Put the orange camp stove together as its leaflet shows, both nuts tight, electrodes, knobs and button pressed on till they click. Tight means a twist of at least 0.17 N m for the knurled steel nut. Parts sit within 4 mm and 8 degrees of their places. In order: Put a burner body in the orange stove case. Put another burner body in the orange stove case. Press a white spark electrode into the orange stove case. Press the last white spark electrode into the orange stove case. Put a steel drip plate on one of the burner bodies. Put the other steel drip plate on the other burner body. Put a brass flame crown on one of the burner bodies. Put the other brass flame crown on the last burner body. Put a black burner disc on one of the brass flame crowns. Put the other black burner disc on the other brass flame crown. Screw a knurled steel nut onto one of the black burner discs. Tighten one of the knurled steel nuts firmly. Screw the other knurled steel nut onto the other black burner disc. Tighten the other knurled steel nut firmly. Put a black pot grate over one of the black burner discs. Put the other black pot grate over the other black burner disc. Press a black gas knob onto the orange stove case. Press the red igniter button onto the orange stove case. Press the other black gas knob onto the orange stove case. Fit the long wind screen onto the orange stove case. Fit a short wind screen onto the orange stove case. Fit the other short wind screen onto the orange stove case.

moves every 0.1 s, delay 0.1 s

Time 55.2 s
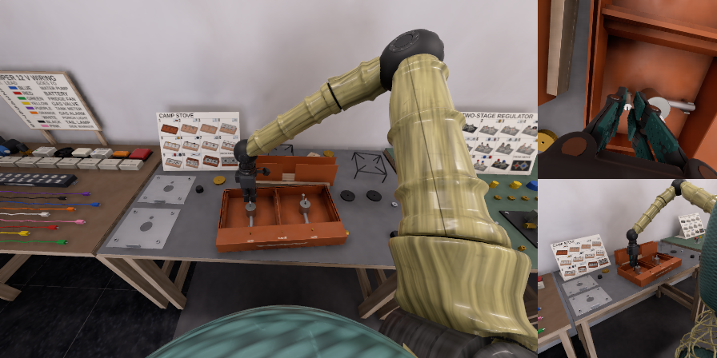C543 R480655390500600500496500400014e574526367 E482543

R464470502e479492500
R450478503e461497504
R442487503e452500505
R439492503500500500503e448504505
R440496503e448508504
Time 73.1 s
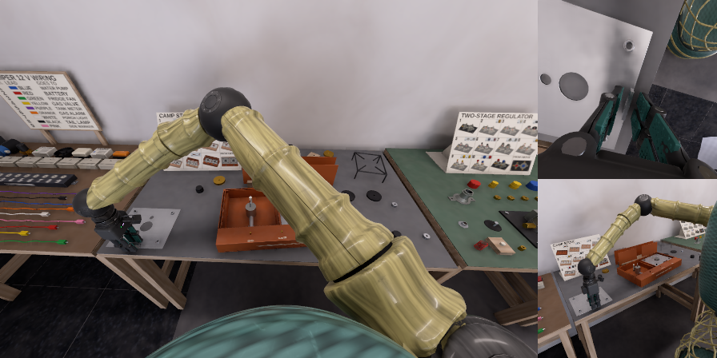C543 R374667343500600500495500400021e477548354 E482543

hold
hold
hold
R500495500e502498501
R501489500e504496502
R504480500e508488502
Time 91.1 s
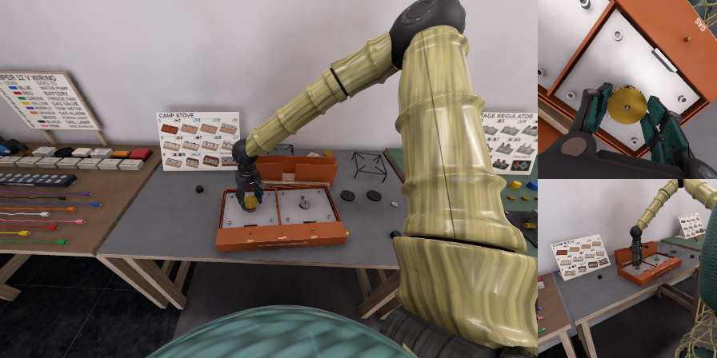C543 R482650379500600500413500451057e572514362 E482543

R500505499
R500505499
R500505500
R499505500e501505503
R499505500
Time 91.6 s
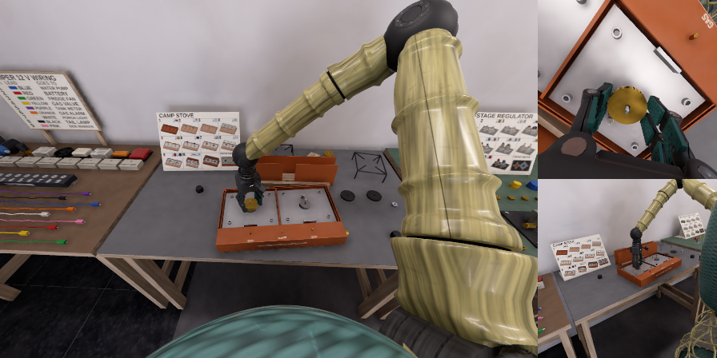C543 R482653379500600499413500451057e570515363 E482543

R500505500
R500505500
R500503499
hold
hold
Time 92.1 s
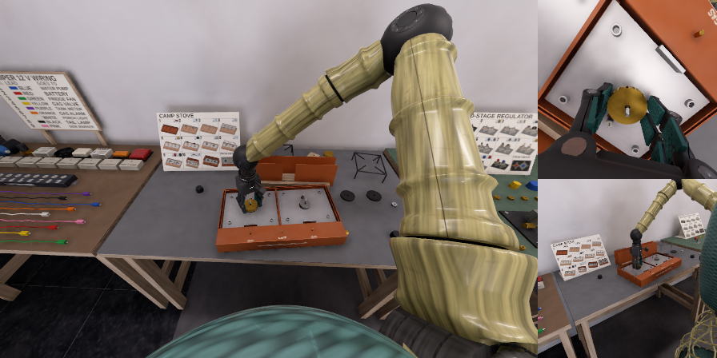C543 R482655379500600500413500451057e570517364 E482543

R500500500
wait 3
R499500500500500500515
hold
R500500500
hold
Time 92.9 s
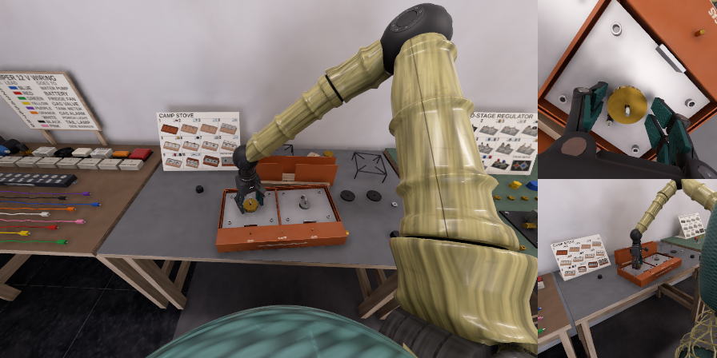C543 R482655379500600500413500451073e570516364 E482543

hold
hold
R500494500
R502487501
R509475508e519491492
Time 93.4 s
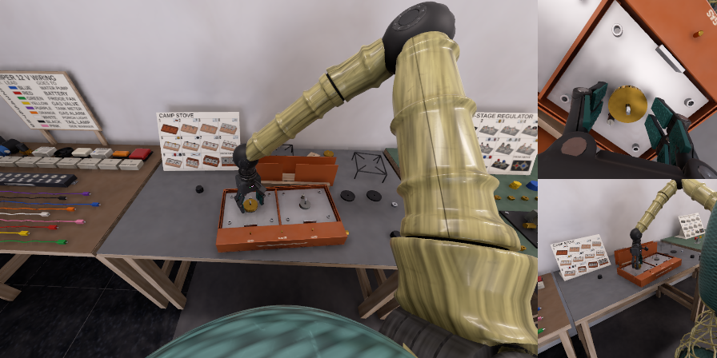C543 R482653379500600500413500451073e571516363 E482543

R517465517e530489488
R527463527501500500500e537491485
R535467534501500499505e540496485
R539473538e539501487
R540479541501501499503e535504490
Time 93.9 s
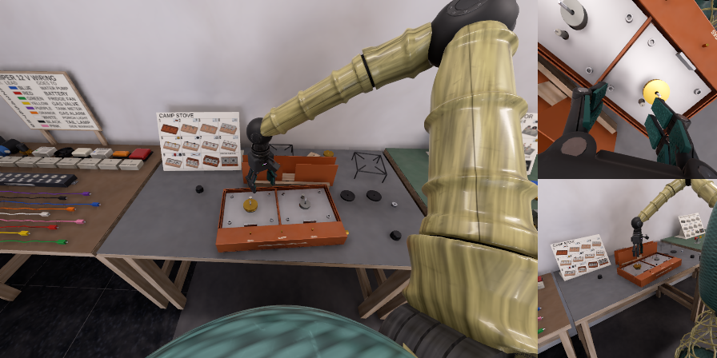C543 R495635393500600501413500451076e587511357 E482543

R542485543e531507492
R543488544501501499500e527508493
R543493544502500499500e524510494
R544496544502500499503e521512496
R544499545502501499500e518514498
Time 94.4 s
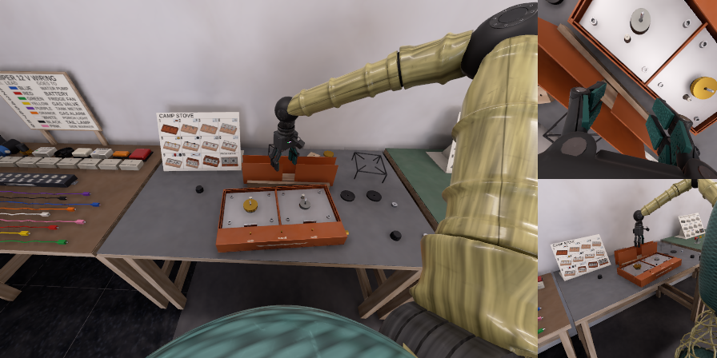C543 R519629416500600503412501452076e604516352 E482543

R544501545502501499504e514514500
R543502544e511514502
R543502544502501499500e509515503
R543503544e506515504
R544503544502500499500e504516505
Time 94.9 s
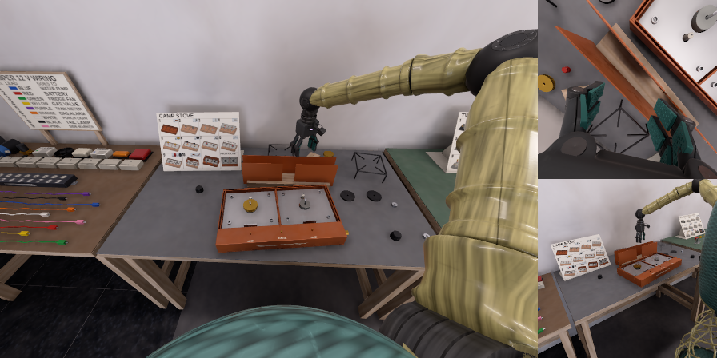C543 R543629441501600504412503453080e613524352 E482543

R544506544502500498500e501517507
R543509544503501498500e498519510
R542513544e496521511
R541517543e493525513
R539522542502500499500e489528516
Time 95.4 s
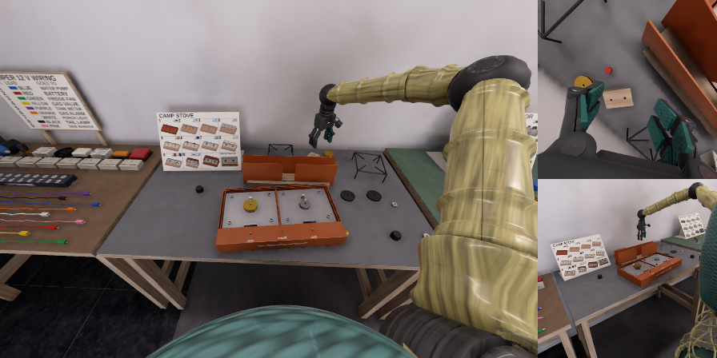C543 R568634465502600506411505454080e613535356 E482543

R538527540503501499500e487530517
R536533537e485535518
R532538534e481540518
R524541526502500499500e483539515
R515539518
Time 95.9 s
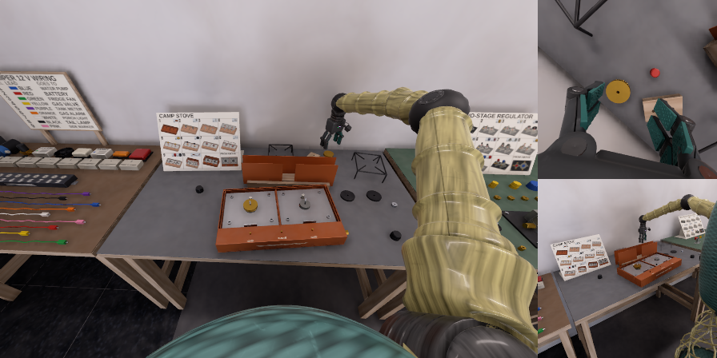C543 R588651485502600508411505455080e605554366 E482543

R508530509
R501519503502500499500
R498510501
R498504500
R499501500
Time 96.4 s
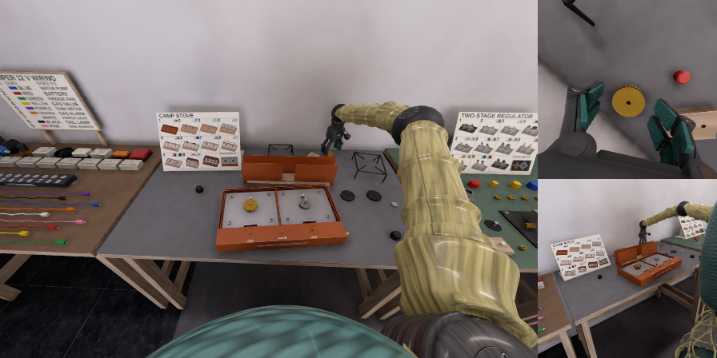C543 R591664489503600509411507455080e600565370 E482543

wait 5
R499499499
hold
R499499499
hold
R499499499
hold
R499500500498500501500
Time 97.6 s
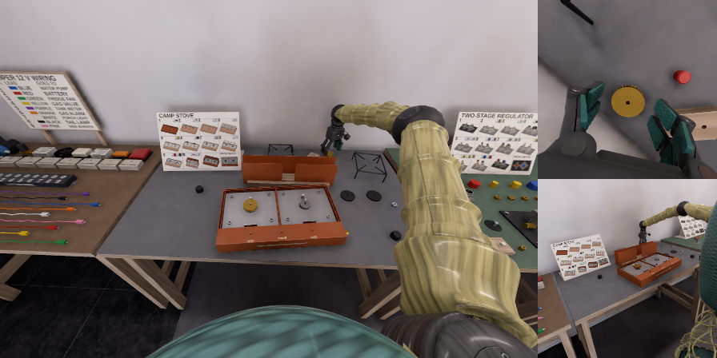C543 R591664488503599510411507455080e600565370 E482543

R498503502496500501500
R497509504494500502500
R497513504493500502500
R498512502495500501500
R498508500
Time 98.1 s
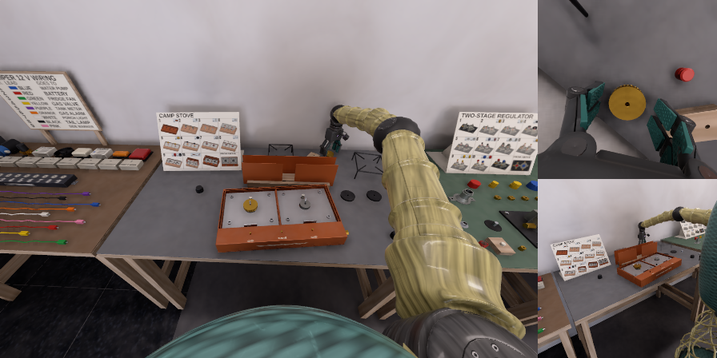C543 R590668490500600500411500455080e592575373 E482543

R499503499
hold
hold
hold
R500499499500500500466
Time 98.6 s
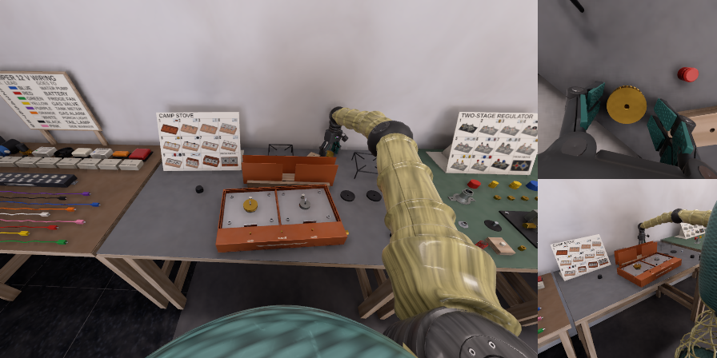C543 R590670490500600499411500455080e589578374 E482543

hold
hold
R499499500
hold
hold
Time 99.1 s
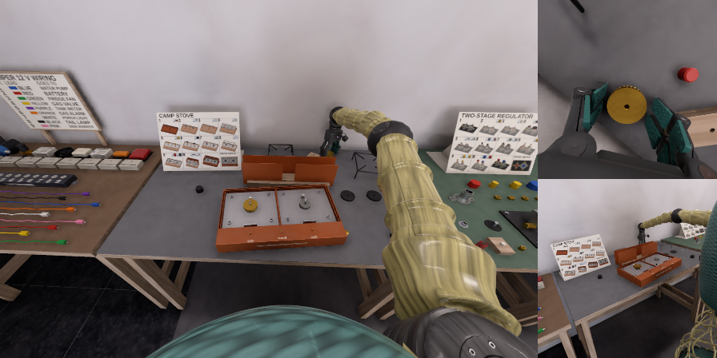C543 R590670490500600499411500455062e589578374 E482543

hold
hold
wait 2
R499492499
R499484498
R497470493
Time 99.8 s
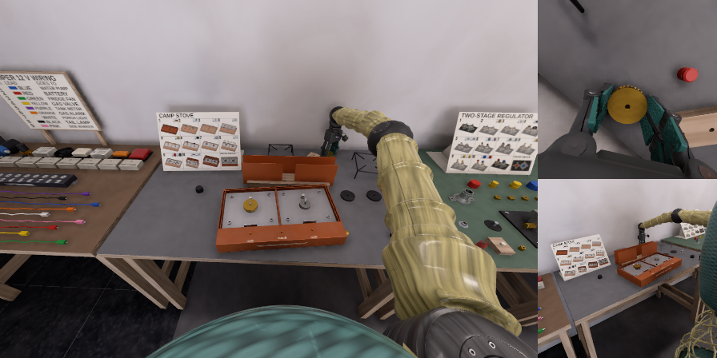C543 R590669490500600499411500455056e589577374 E482543

R494459487e525462489
R490452478
R486452470500499501500
R482456463
R479461457
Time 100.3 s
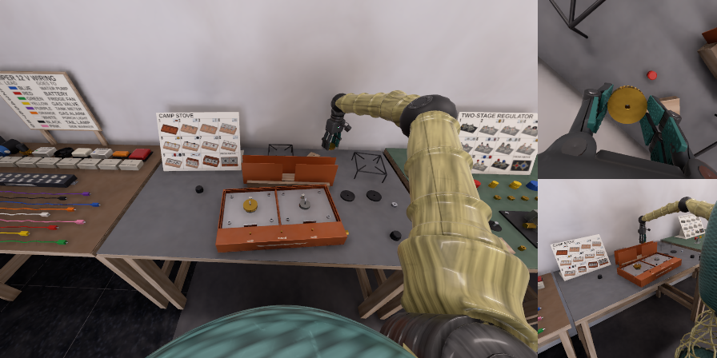C543 R586648481500600501411500454056e604555367 E482543

R477467452e532465473
R476472450498499500500e530473473
R475478448e527477474
R475483446e525480475
R474488445e523484476
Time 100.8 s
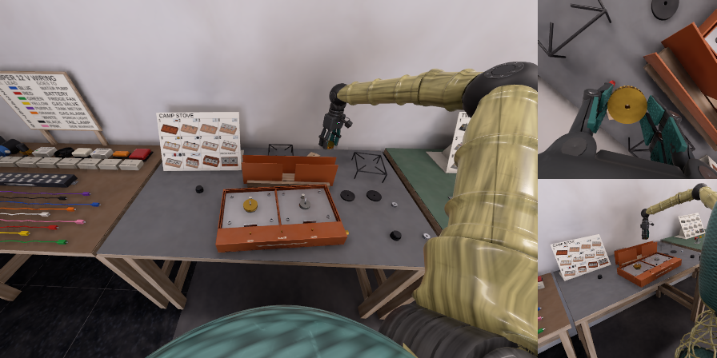C543 R573632455500600501412500453056e621536351 E482543

R473493445499499500500e519486478
R473497444e517490481
R472500444e515492483
R473503445e512494486
R473505445499499500500e510495488
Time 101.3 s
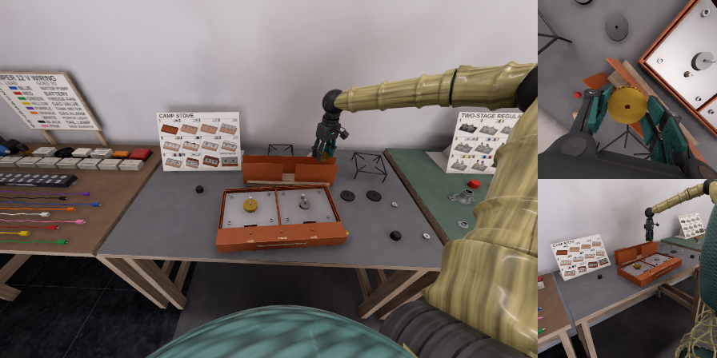C543 R559629425500600501412501453056e632528339 E482543

R473508444e508496490
R473511445e504497494
R475514449499499501500
R477518454
R482520463
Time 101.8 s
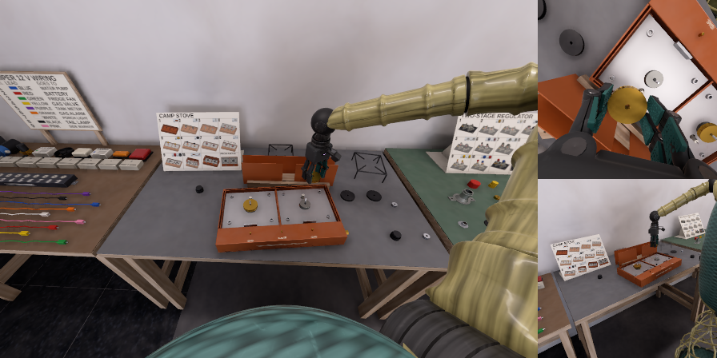C543 R545634396500600501413500451056e636526334 E482543

R487520473e495502506
R492517484e497505506
R496514492e497505506
R498508497e497503504
R499504499e498502502
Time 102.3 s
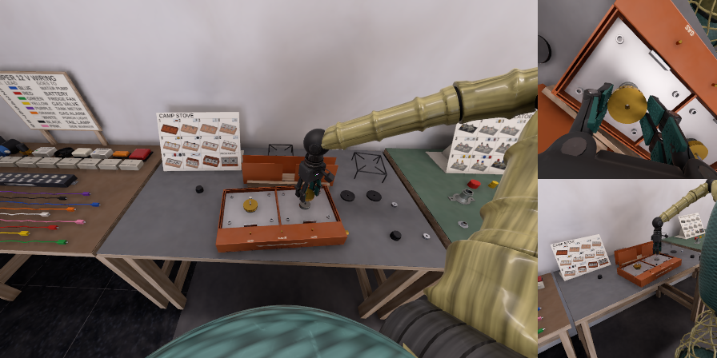C543 R539644383500600500413500451056e633527337 E482543

R499502499e499501501
Re499501501
hold
R500499500
hold
hold
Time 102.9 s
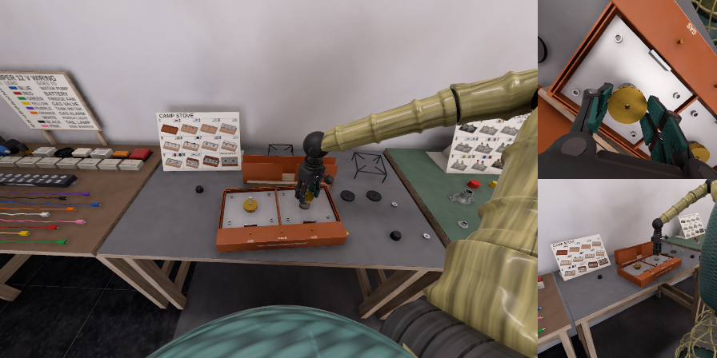C543 R538645383499600500413499451056e633527338 E482543

hold
R500500500500499499500
R500501500
R499503500
R499504500
R500505500
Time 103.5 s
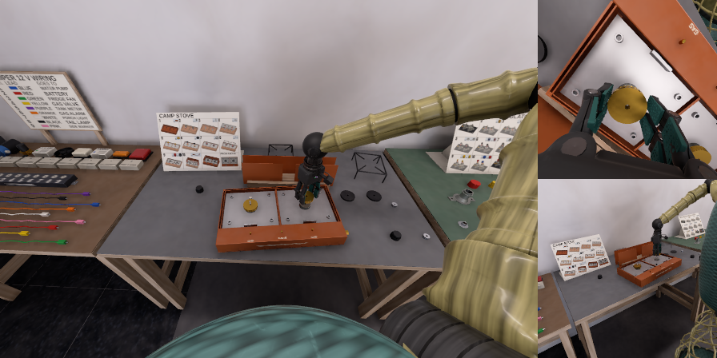C543 R538646383500600500413500450056e632527339 E482543

R500505499
R500505499
R500505500
R499505500
R499505499
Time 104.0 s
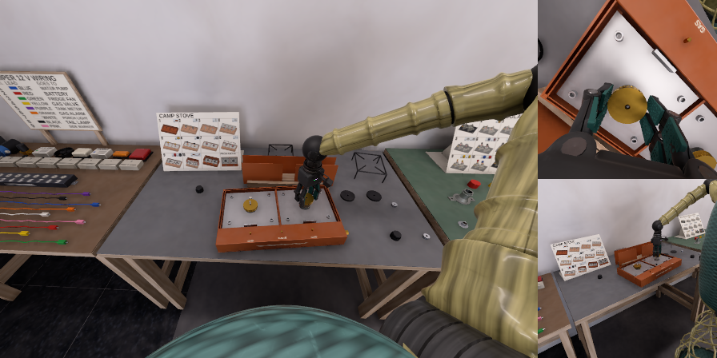C543 R539649383500600500413500450056e631528340 E482543

R500505499
R500505500
R500505500
R499505500e500505502
R499505500
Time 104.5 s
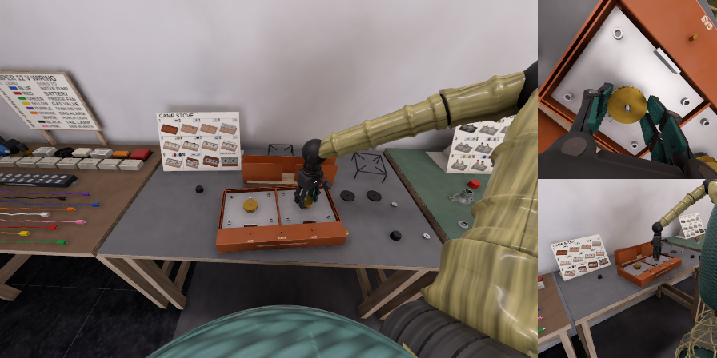C543 R539652383500600500413500450056e630528341 E482543

R500505499
R500505499
R499505499
R499503500
R500503500
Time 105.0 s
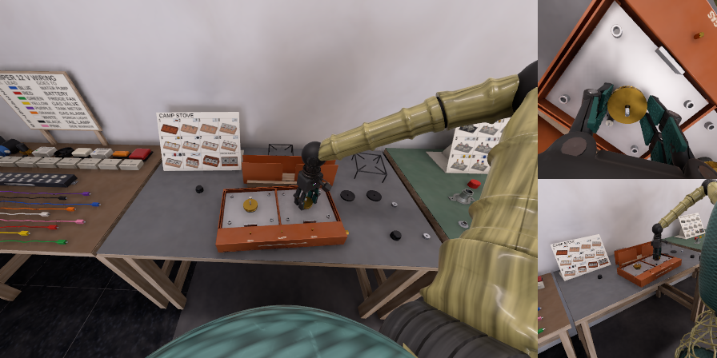C543 R538654383500600500413500450056e630530342 E482543

hold
hold
R500500500
hold
hold
R499500500
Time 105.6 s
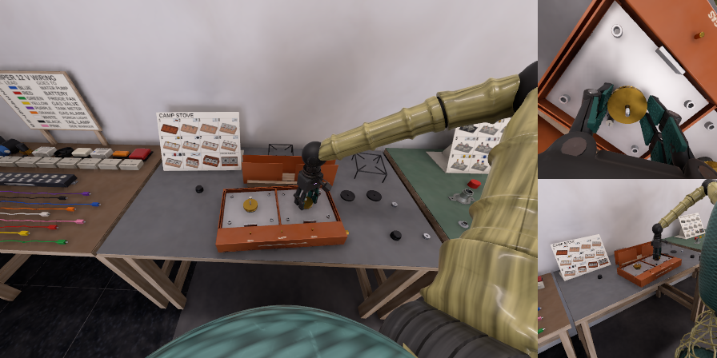C543 R539654383500600500413500450056e630530342 E482543

R500499500
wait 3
R499500499500500500516
hold
hold
R500499500
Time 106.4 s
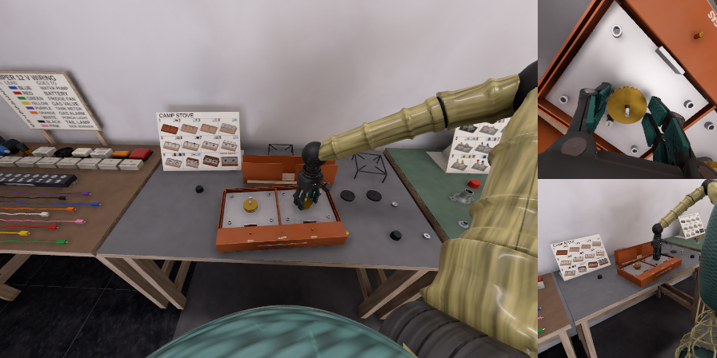C543 R538654383500600500413500450071e630530342 E482543

hold
hold
hold
Re493491501
Re482477502
Re474468502
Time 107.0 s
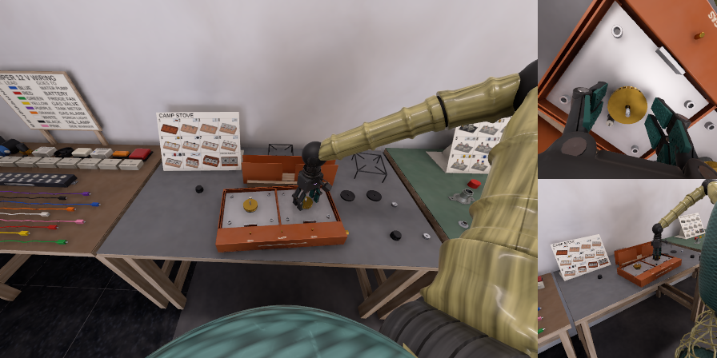C543 R539654383500600500413500450072e629528342 E482543

Re470466502
Re467467502
Re466468501
Re465470501
Re464472501
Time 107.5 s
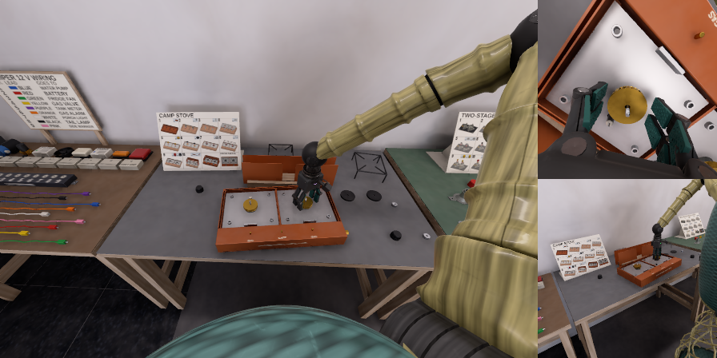C543 R539654383500600500413500450072e613510343 E482543

Re463474500
Re463477500
Re463479500
Re464481499
Re465484499
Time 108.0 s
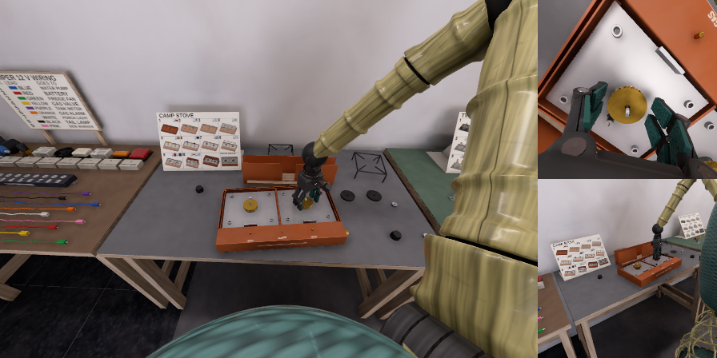C543 R539654383500600500413500450072e589495343 E482543

Re467486499
Re469488499
Re470490499
Re472491498
Re473493498
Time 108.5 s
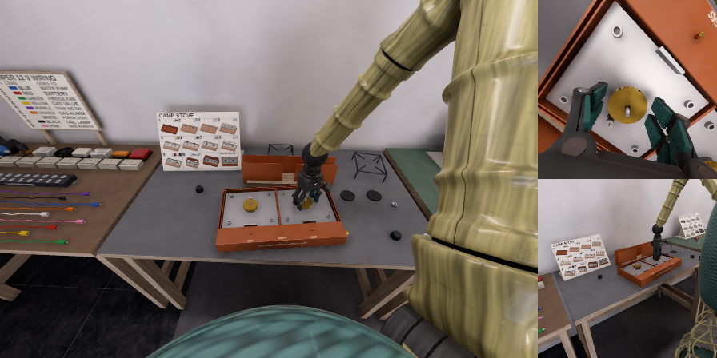C543 R539654383500600500413500450072e575489343 E482543

Re475494498
R499499500e479495499
Re488497500
hold
hold
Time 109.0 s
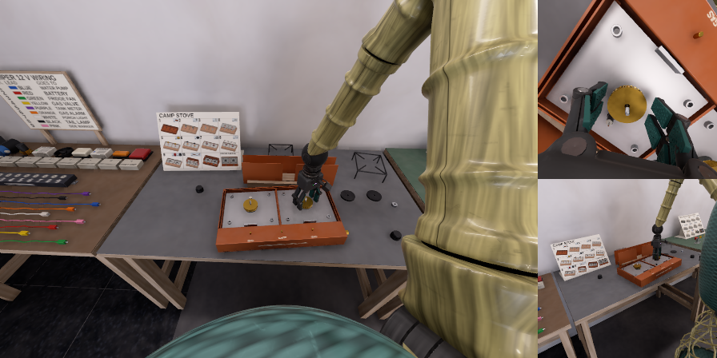C543 R539654383500600500413500451072e564486342 E482543

R500495500
R502489501
R510477504
R521469508500501500506
R535472515
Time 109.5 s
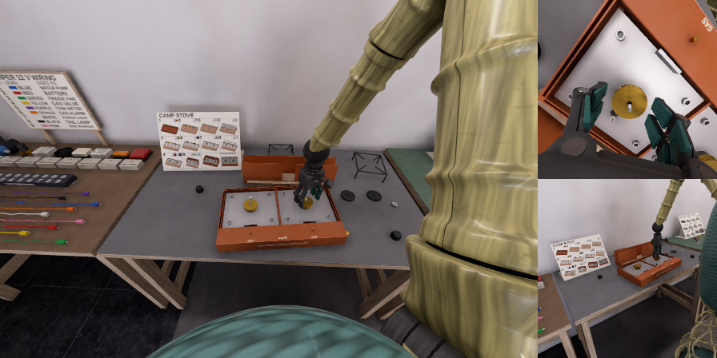C543 R541649384500600500413500450072e568483338 E482543

R547482520500501500512
R553495523
R554505523499501499500e542516499
R553513522500502499500
R551520522
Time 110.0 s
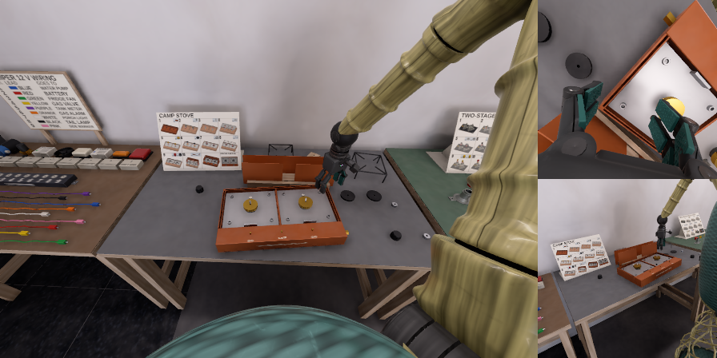C543 R565641394500600499412499452085e592484331 E482543

R548527521500501499500
R544533519500501499504
R535535515
R524533510e513527516
R513525505501500499497
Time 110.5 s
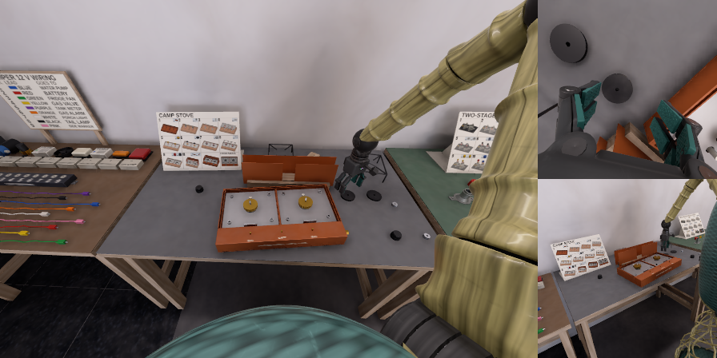C543 R590656404500600499411499454089e607499338 E482543

R505516502
R500509500
R499504499
hold
hold
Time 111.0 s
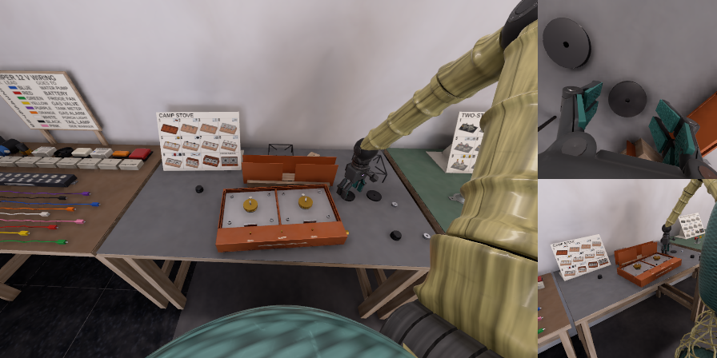C543 R594665406500600500411500454086e609506343 E482543

hold
R499503500
R499508500500501501500
R499510500
R500509500500500500500
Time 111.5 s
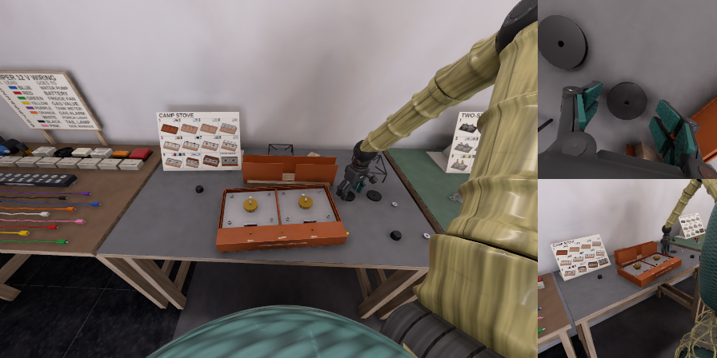C543 R594668406500600500411499455086e609507343 E482543

R500505500
hold
hold
R499499499500500500467
hold
